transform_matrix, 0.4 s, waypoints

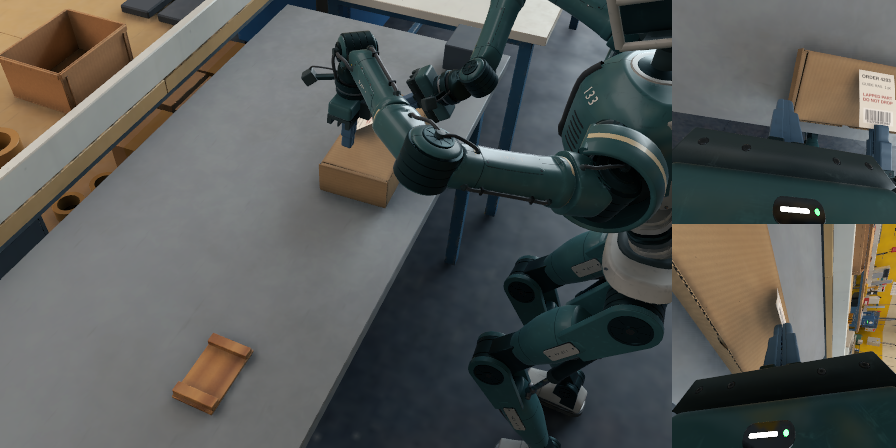R 510 15 149, 81 7 -58, 57 5 82, 0. L 528 198 184, 8 0 -100, 2 -100 0, 0. Base. Camera 41 1148 1046, 33 -61 -72, -88 -47 -1
right matrix: -0.083 0.575 0.814 0.510 0.997 0.049 0.068 0.015 -0.001 0.817 -0.577 0.149; gripper: 0.000
left matrix: 0.997 0.021 0.075 0.528 0.021 -1.000 0.003 0.198 0.076 -0.001 -0.997 0.184; gripper: 0.000
base: 0.000 0.000 0.000

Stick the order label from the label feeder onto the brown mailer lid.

right matrix: -0.083 0.575 0.814 0.490 0.997 0.048 0.067 0.013 0.000 0.817 -0.577 0.120
left matrix: 0.997 0.021 0.075 0.528 0.021 -1.000 0.002 0.198 0.076 -0.001 -0.997 0.184
